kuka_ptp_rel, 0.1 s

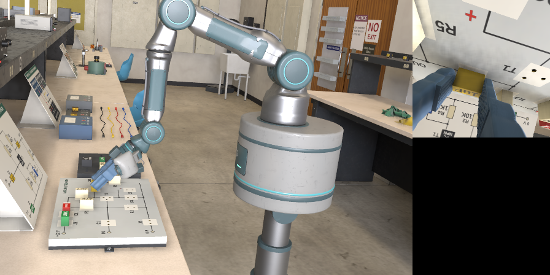R joints -2 64 115 -4 -41 0, 628 37 55, 67 7 -74, -11 99 0, 37. Torso joints 422. Base. Camera 498 1468 597, -14 -96 -24, -99 12 9

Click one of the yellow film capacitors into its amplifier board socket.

PTP_REL {A1 -0.11, A2 -0.51, A3 0.35, A4 0.09, A5 0.16, A6 0.02}
GRIP(26.7)
